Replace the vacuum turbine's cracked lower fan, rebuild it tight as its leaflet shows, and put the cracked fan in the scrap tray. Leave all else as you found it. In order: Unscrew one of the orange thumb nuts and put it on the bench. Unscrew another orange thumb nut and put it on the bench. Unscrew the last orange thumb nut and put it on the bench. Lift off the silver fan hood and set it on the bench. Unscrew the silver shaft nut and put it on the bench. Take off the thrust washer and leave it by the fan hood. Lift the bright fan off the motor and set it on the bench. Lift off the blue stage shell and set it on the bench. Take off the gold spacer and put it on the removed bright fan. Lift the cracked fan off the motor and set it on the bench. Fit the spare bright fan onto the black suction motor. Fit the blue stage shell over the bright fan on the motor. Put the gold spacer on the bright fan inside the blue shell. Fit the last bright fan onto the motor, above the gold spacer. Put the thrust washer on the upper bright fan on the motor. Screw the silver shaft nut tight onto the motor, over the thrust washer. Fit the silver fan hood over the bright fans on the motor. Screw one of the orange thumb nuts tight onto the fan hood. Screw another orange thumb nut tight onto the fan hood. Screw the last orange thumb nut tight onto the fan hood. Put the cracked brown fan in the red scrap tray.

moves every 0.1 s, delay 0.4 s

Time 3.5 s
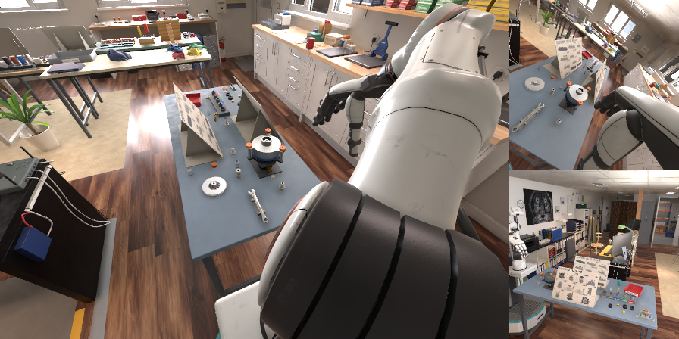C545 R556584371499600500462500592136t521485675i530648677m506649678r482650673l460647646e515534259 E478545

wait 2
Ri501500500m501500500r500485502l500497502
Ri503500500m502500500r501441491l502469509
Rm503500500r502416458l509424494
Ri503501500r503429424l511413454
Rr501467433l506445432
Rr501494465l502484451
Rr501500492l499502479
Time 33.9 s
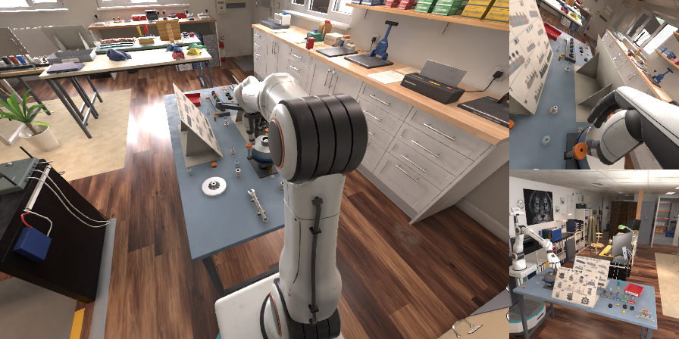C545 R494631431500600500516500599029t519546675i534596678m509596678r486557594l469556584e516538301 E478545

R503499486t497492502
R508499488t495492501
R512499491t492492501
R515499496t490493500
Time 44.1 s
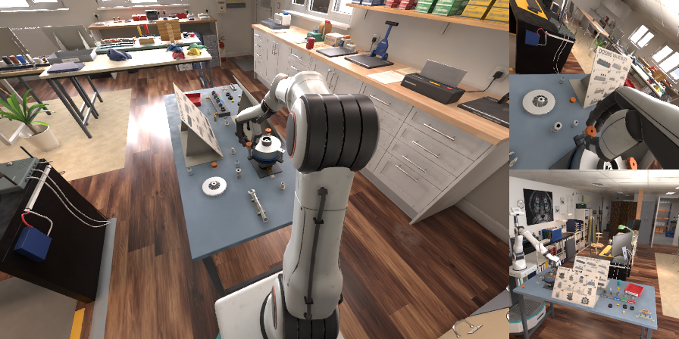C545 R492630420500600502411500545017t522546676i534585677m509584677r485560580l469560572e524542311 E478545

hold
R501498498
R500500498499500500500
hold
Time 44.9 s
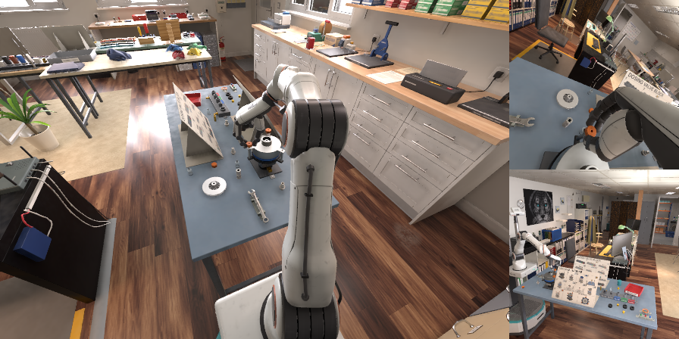C545 R492630420500600500400500499017t522546676i534585677m509584677r485560580l469560572e525549324 E478545

R507490488500510500500
R510496482500515500500
R512500477500519500500t500516495i498493498
R513507475500520500500
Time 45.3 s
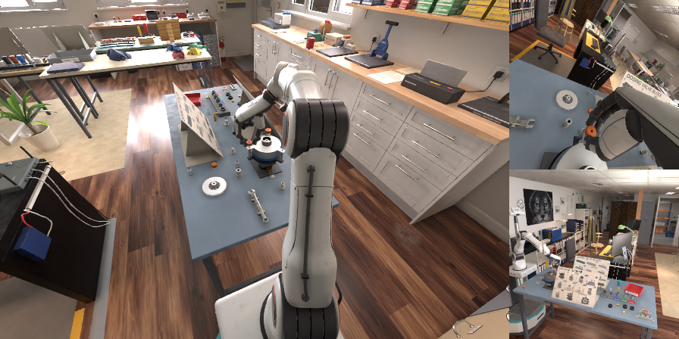C545 R492625420500600500400500501017t522546676i534585677m509584677r485560580l469560572e525547321 E478545

R512514478501518500500
R512523478501518500500
R513530476500520500500
R515535473500521500500
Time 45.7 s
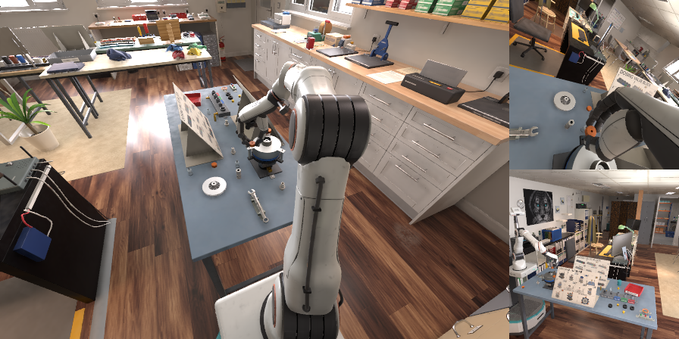C545 R497625412500600500403500526017t522546676i534585678m509584677r485560580l469560572e526539306 E478545

R514536474501521499500
R514540474501521499500
R512540477501519499500
R510538481500515499500
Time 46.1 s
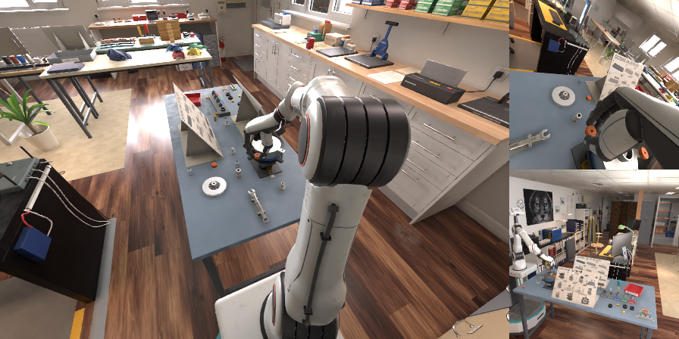C545 R502637402499600500415499553017t521546676i533585678m509584677r485560580l469560572e526535292 E478545

R507532487500510499500
R504526492501506499500
R502521496
R501516498
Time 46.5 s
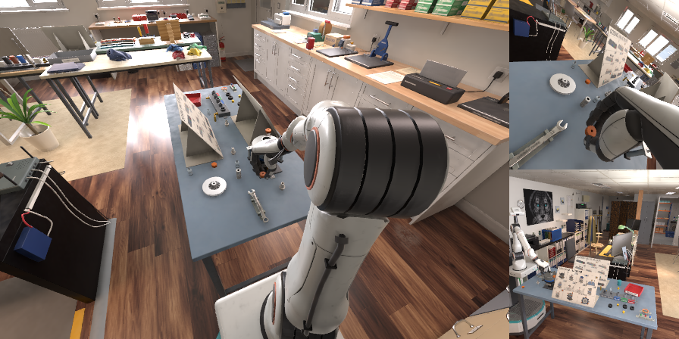C545 R508654392499600500435500576017t521546676i533585678m509584677r485560580l469560572e525533285 E478545

R500511500500500500500
R500505500
hold
R500500499
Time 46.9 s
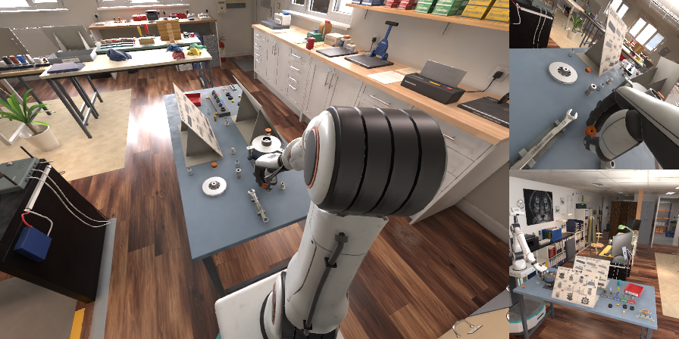C545 R510665389500600500442500581017t521546676i533585678m509584677r485560580l469560572e526534288 E478545

hold
Rt500513496i499494498m500494497
Rt500505499i500498499m500497499
Rt500499500i500501500m500501500
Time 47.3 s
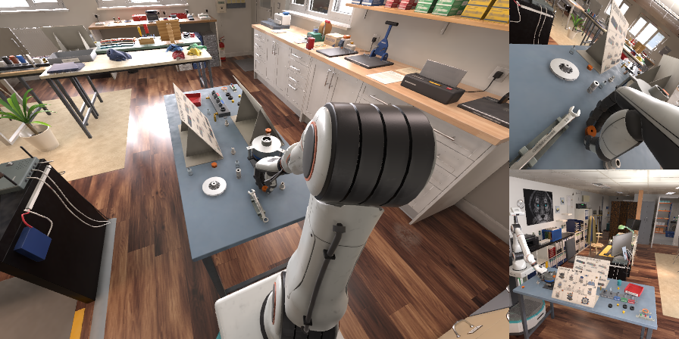C545 R510667389500600500442500581017t521546676i533585678m509584677r485560580l469560572e526534289 E478545

Rt500499500m500501500
Rt500498500i500502500m500502500
Rt500498500i500503500m500502500
Rt500495500i500506500m500506500r500499501l500499501
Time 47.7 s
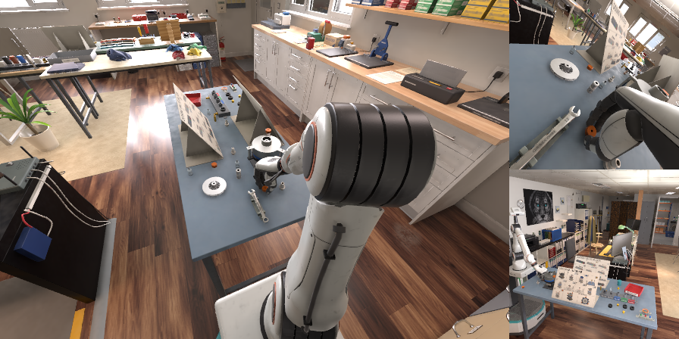C545 R510667389500600500442500581018t521546676i534586678m509584677r485560580l469560572e526534289 E478545

Rt500493500i500508500m500510500r500500505l501498505
Rt500495500r500498505l500498504
Rr500498509l501497508
Rr500500506l500500505
Rr500500505l500501504
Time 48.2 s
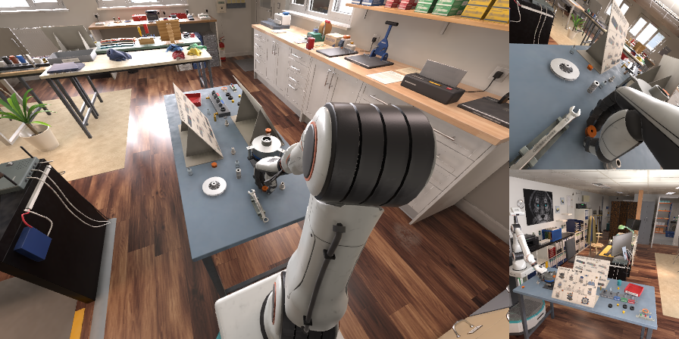C545 R510667389500600500442500581028t521541676i534591678m509589678r486560580l469559573e526534289 E478545

Rr500500503l501500502
Rl501500502
Rr500500502
R500498500t500501500i500499500m500498500r500499502l501499502
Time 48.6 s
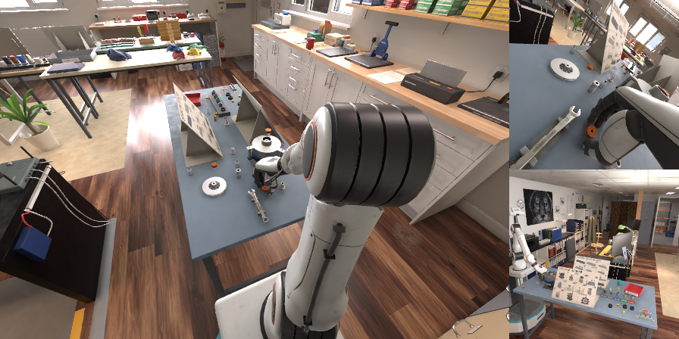C545 R510667389500600500442500581037t521537676i534596678m509596678r486559589l469557581e526534289 E478545

R500491500i500501500m500499500
R500482500t501507499i500498500m500497499r500499499l501499499
R501473501500502500500t500499500i500501500m500501500r500500501l500499501
R501467503500504500500t501505499i500497499m500497499r500500499l500500499
R500458506500506500500t500498501i500500501m500500501r500500501l500500501
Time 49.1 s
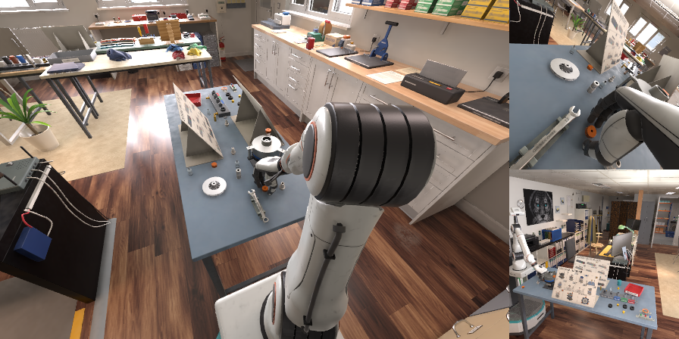C545 R510667389500600500442500581037t521538676i534595678m509595678r486558593l470556584e526534288 E478545

R500450509500509500500t500502500i500499500m500499500
R501450512499512500500t500508498i499496499m500497499r500501497l501500498
R501454515499514500500t500499500i500499500m500500501r500500501l501500501
R502462518500516500500m500501501r500500501
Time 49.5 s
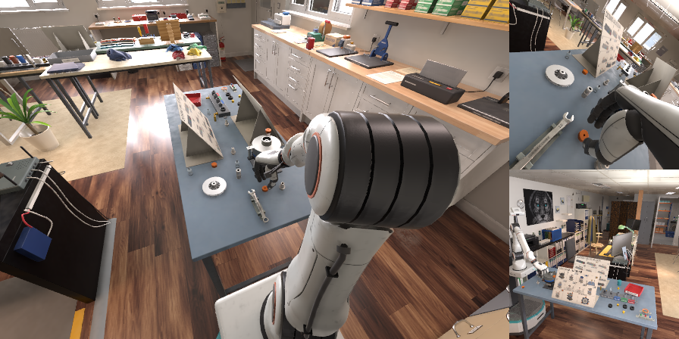C545 R510654390500600501445499584032t522541676i534594677m509594677r486557593l470555584e524533278 E478545

R502469520500519499500l500500502
R501477522500521499500
R500483523500521500500
R501487523501521500500
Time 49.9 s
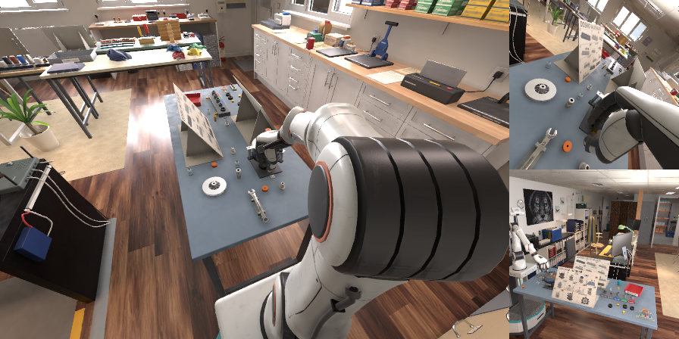C545 R510634396500600500462500593028t522544675i533593677m509593678r486557593l470556584e524532271 E478545

R502489523501522499500
R501491524500523499500
R501493527501525499500
R502496530501528499500
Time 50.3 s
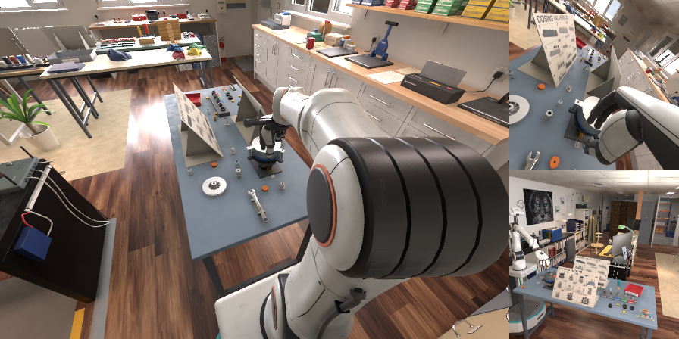C545 R511625405499600499493501600033t521540676i534594678m509594678r486557594l470556585e524532275 E478545

R502498533501530499500
R502500534500532499500
R502501533500532499500
R502503533500531499500
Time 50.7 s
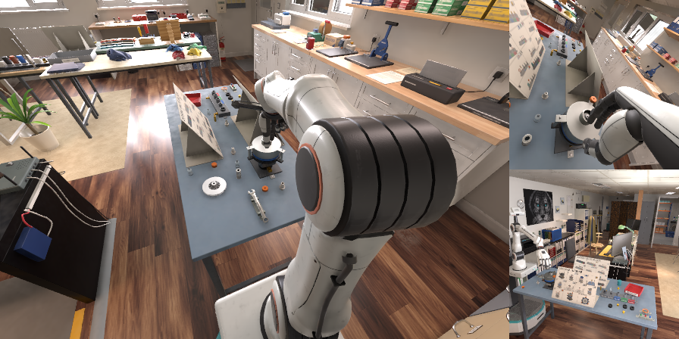C545 R512621417499600500530500595033t521540676i534594678m509594678r486557594l470556585e522534286 E478545

R502505532500530499500
R502507529499527499500
R502508524499523499500
R501508516500517500500
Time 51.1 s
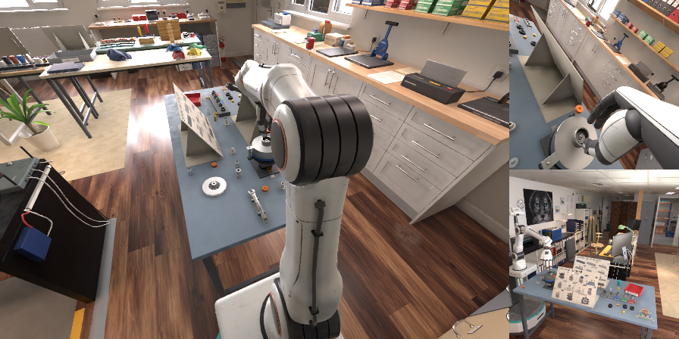C545 R513620432499600500571500570033t521540676i534594678m509594678r486557594l470556585e515541308 E478545

R500506508500510500500
R501503503
hold
R500500499500500500500
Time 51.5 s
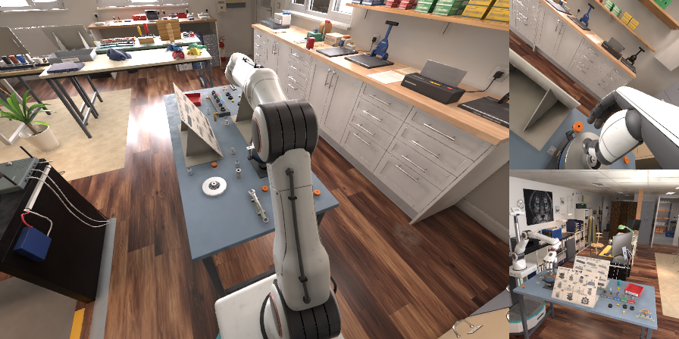C545 R514622444500600500593500538033t521540676i534594678m509594678r486557594l470556585e510554327 E478545

hold
hold
R500503504
R500507508
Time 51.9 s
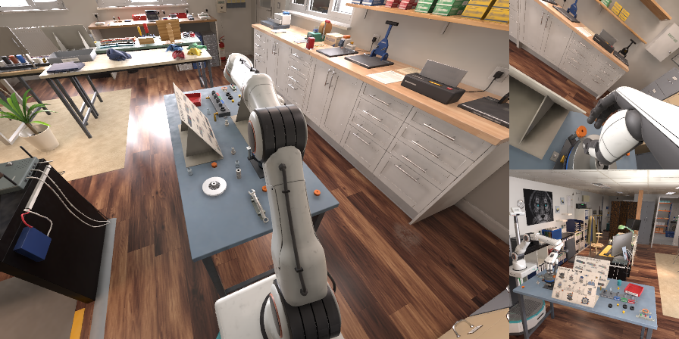C545 R514623445500600500595500532033t521540676i534594678m509594678r486557594l470556585e509556330 E478545

R500510508
R500510504
R500510501
R501511500501500500500
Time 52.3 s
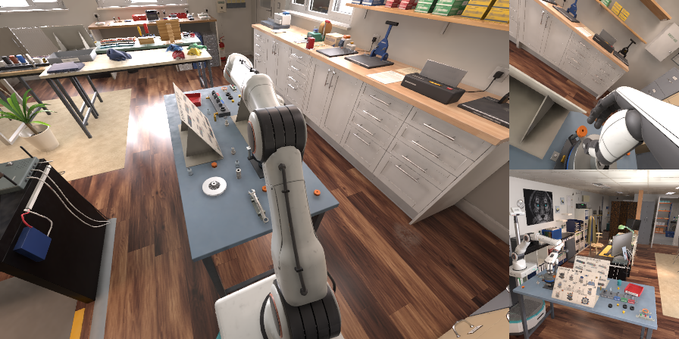C545 R514624447500600500595500532033t521540676i534594678m509594678r486557594l470556585e509558332 E478545

R508506500506500502500
R514501500510500504500
R515497495508500503500
R512498491
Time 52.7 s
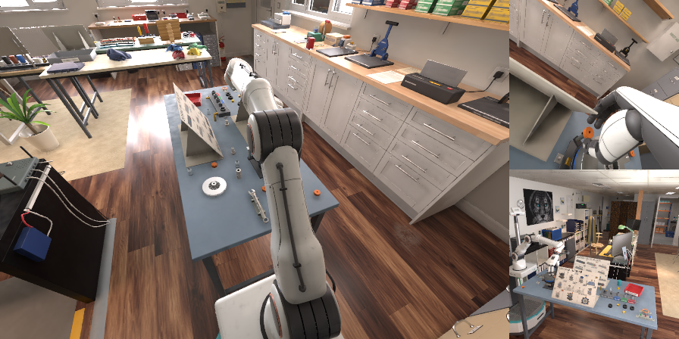C545 R514630449500600500595500532033t521540676i534594678m509594678r486557594l470556585e509559333 E478545

R514499492t498507499
R516499497t498509499
R516499503t499512499
R514499508t503515498
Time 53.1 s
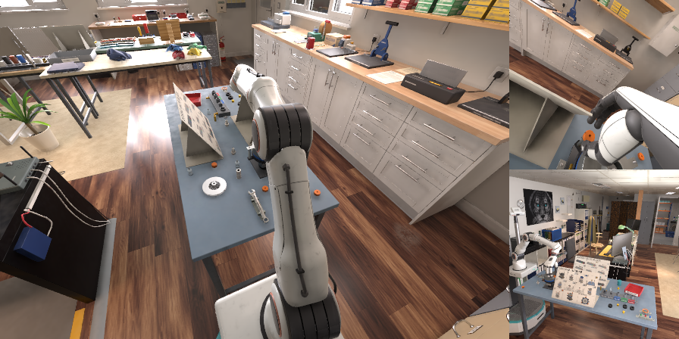C545 R518631449497599510595500532040t523533677i534594678m509594678r486557594l470556585e512552326 E478545

R509499512t507514499
R503499514t510511499
R496499513t510505500
R491499510t509500500
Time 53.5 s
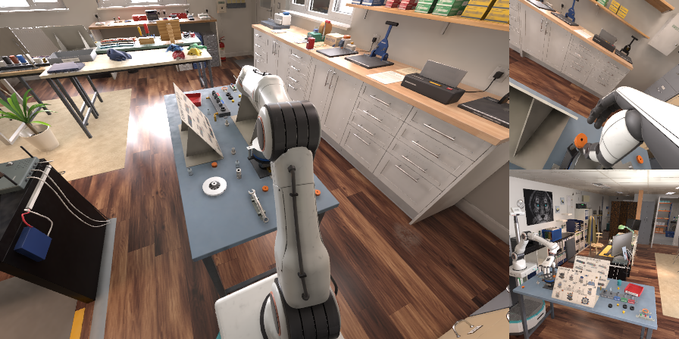C545 R523631448497599509595500532038t514534677i534594678m509594678r486557594l470556585e514552327 E478545

R488499506t504497500
R487499501t502495501
R488499495t499493501
R490499491t497492501
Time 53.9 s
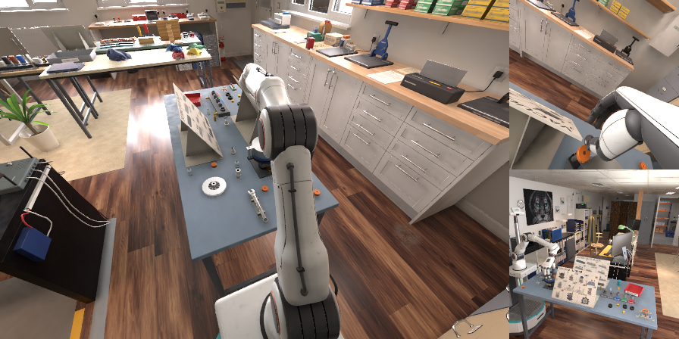C545 R524631454497600509595500532024t523548675i534594678m509594678r486557594l470556585e513556331 E478545

R493499487t494490502
R497500484t492490502
R504500484t489492501
R510501486t488496500
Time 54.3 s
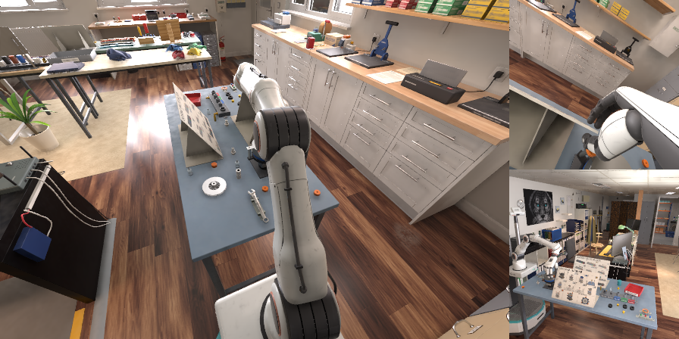C545 R519630454497599510595500532025t529547675i534594678m509594678r486557594l470556585e511556331 E478545

R514500492t490502499
R516499497t494506499
R515499502t497508499
R513499507t501510499
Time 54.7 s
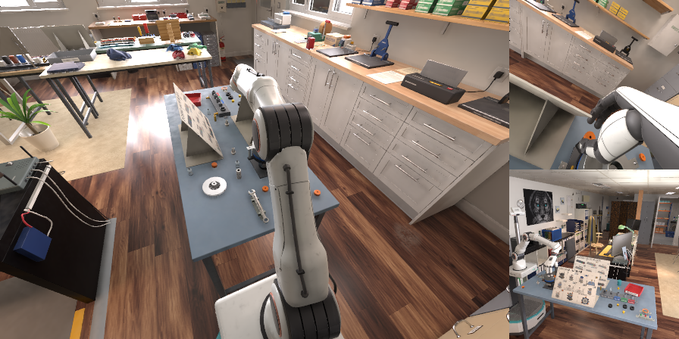C545 R518630449497599510595500532040t524532678i534594678m509594678r486557594l470556585e512552326 E478545

R509499511t504510499
R505499513t508510499
R498499513t509506499
R492498512
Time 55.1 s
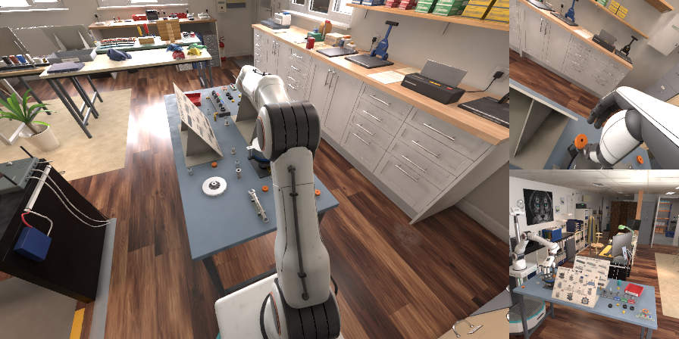C545 R523630448497599510595500532040t513532677i534594678m509594678r486557594l470556585e514552327 E478545

R487499507t512498501
R485500501t508494502
R486500495t506491503
R488499491t502488503
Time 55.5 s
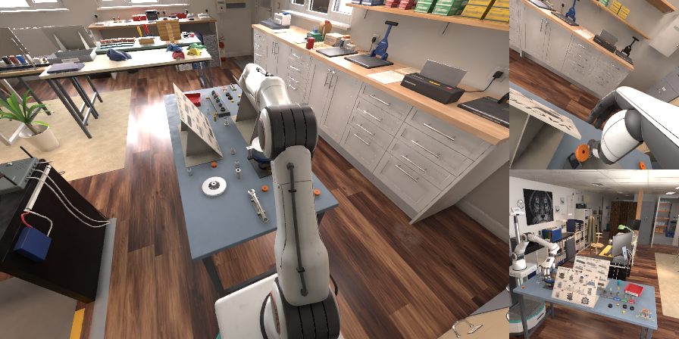C545 R524630454497600509595500532025t516547674i534594678m509594678r486557594l470556585e513556331 E478545

R493499487t497489502
R497500485t494490502
R504500484t492491501
R509500487t491496500
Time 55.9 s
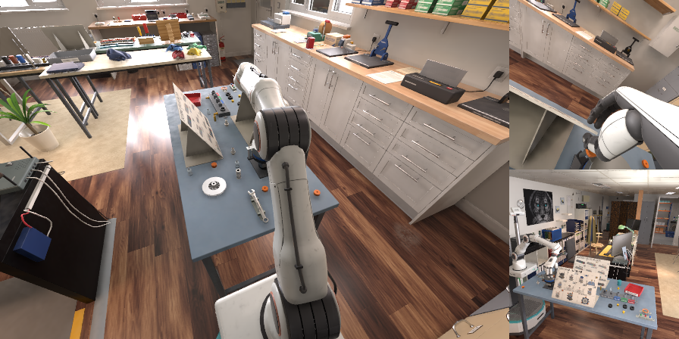C545 R518630454497599510595500532026t529546675i534594678m509594678r486557594l470556585e511556331 E478545

R513499492t491501499
R516499497t492506499
R516498502t495509499
R514499507t498512499
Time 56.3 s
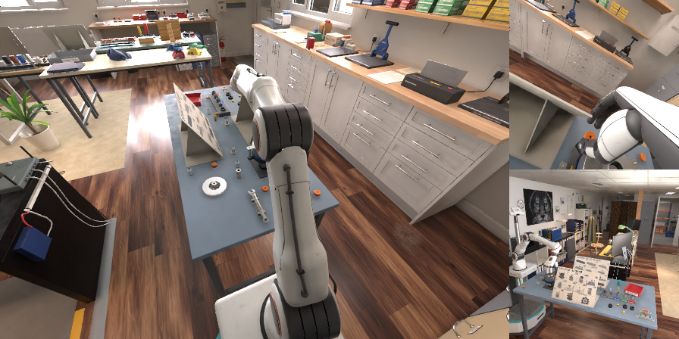C545 R518630448497599510595500532041t527532678i534594678m509594678r486557594l470556585e512552326 E478545

R510499511t503514499
R505499514t508514499
R498499514t511511499
R492499512t512506499
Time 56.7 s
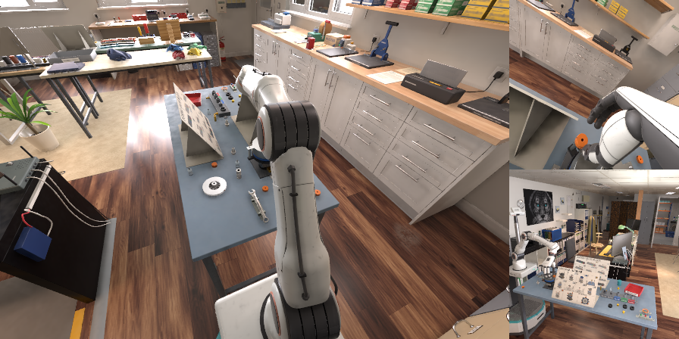C545 R523630448497599510595500532043t513529677i534594678m509594678r486557594l470556585e514552327 E478545

R487499507t512499501
R486500501t508495501
R487499495t505491502
R489498491t500489502
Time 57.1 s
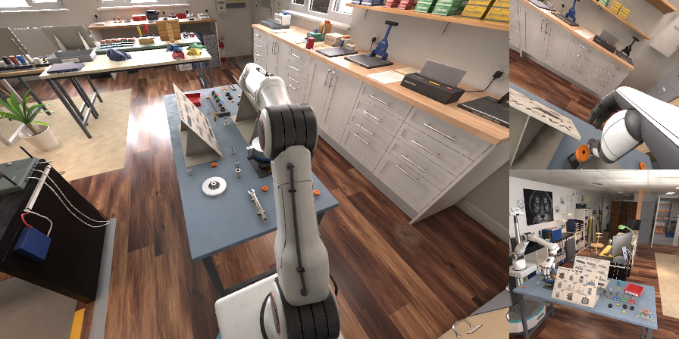C545 R524630454497600509595500532025t517548675i534594678m509594678r486557594l470556585e513556331 E478545

R493499487t497490502
R496500485499500500500t494490502
R493500488494500498500t492491502
R490500493490500497500t490494501
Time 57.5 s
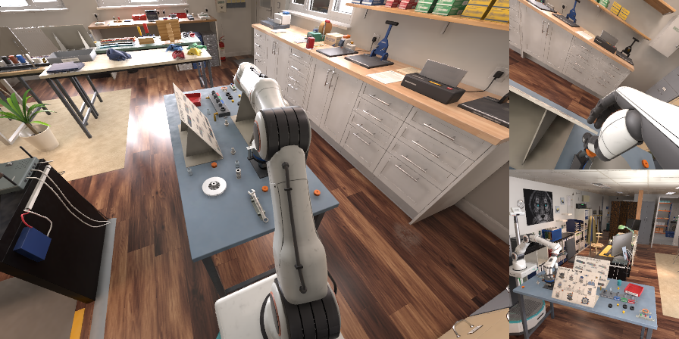C545 R518630454497599510595500532025t529547675i534594678m509594678r486557594l470556585e512556331 E478545

R492501498492500498500t492499500
Rt497503500
R501499499t500504499
Rt501504499
